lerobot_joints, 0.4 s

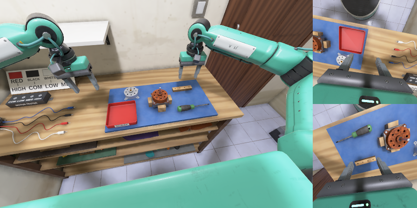R joints 93 49 -84 100 -87 98 -122, 595 -263 181, 0 0 -100, 12 99 0, 72. L joints 102 49 -87 111 -76 95 -116, 526 207 230, 0 -6 -100, 0 100 -6, 70. Torso joints 562. Base. Head -10 50. Camera 131 -13 548, 63 -11 -77, -17 -98 0
{"right_j1.pos": 93.1, "right_j2.pos": 48.8, "right_j3.pos": -83.9, "right_j4.pos": 100.0, "right_j5.pos": -86.6, "right_j6.pos": 98.0, "right_j7.pos": -121.5, "right_grip.pos": 65, "left_j1.pos": 102.2, "left_j2.pos": 48.9, "left_j3.pos": -87.0, "left_j4.pos": 111.4, "left_j5.pos": -76.3, "left_j6.pos": 95.1, "left_j7.pos": -116.1, "left_grip.pos": 64, "t1.pos": 561.8, "forward.pos": 0.0, "left.pos": 0.0, "turn_left.pos": 0.0, "pan.pos": -10.0, "tilt.pos": 49.9}

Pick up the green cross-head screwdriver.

{"right_j1.pos": 92.3, "right_j2.pos": 51.7, "right_j3.pos": -84.2, "right_j4.pos": 104.8, "right_j5.pos": -86.6, "right_j6.pos": 97.1, "right_j7.pos": -96.6, "right_grip.pos": 55, "left_j1.pos": 102.3, "left_j2.pos": 40.9, "left_j3.pos": -82.4, "left_j4.pos": 109.5, "left_j5.pos": -70.7, "left_j6.pos": 86.0, "left_j7.pos": -109.0, "left_grip.pos": 53, "t1.pos": 561.6, "forward.pos": 0.0, "left.pos": 0.0, "turn_left.pos": 0.0, "pan.pos": -10.0, "tilt.pos": 49.9}
